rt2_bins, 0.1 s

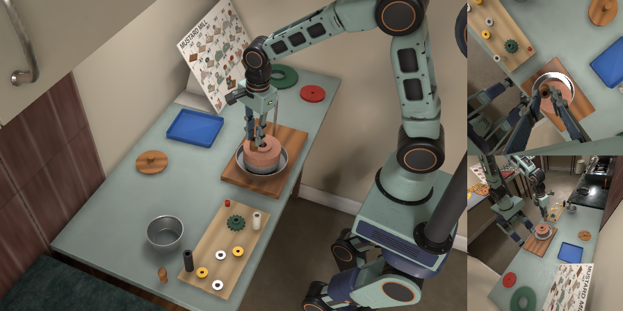R 456 63 194, 0 1 -100, 97 -26 0, 23. Base. Camera 12 888 1070, 37 -59 -72, -85 -53 0

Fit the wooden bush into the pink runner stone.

0 129 121 132 127 128 128 253 128 128 128
